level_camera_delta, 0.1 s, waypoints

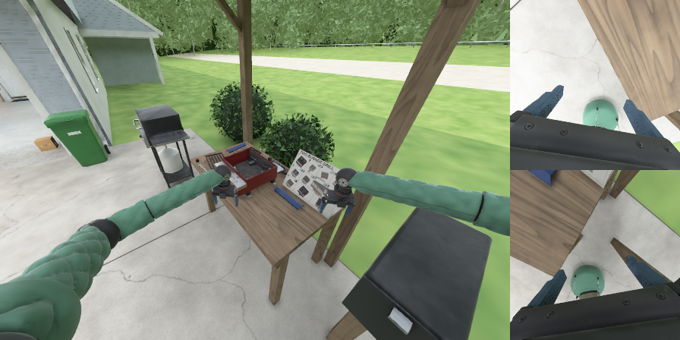R 384 648 558, 0 100 0, 99 0 -14, 110. L -164 714 679, 0 100 0, 99 0 -14, 110. Base. Head 8 35. Camera 920, 0 58 81, 100 0 0

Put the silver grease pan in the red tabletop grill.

R500500500500500500500 L500500500500500500500 B512513498
